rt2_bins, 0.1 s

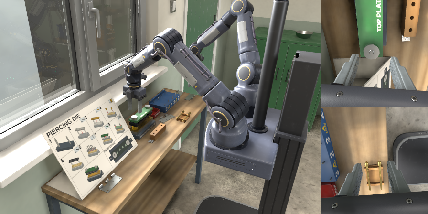R 401 -339 172, 0 0 -100, -100 1 0, 40. L 558 66 165, 0 0 -100, -99 14 0, 50. Base. Camera -135 1178 862, 39 -79 -46, -89 -45 1

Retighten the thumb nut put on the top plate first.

0 128 128 128 128 128 128 162 116 129 139 128 128 128 139 128 128 128
